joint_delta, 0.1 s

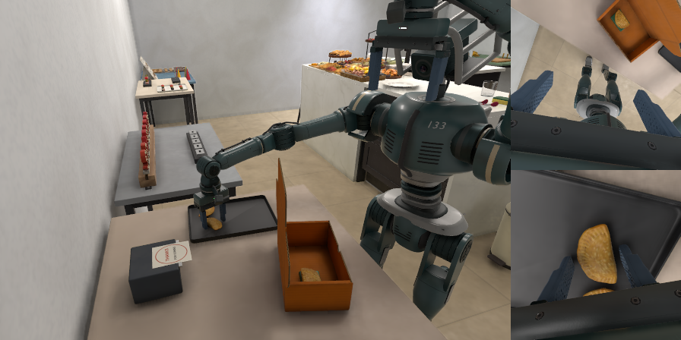R joints 76 30 -76 34 77 -84 -90, 620 -373 19, 0 0 -100, 100 5 0, 62. L joints 152 8 -130 48 -29 115 -148, 437 125 524, 0 0 -100, 0 -100 0, 110. Torso joints 501. Base. Camera 1015 470 657, -51 -74 -44, -82 58 -3

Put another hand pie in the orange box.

R498497501494499504497500 B500500500
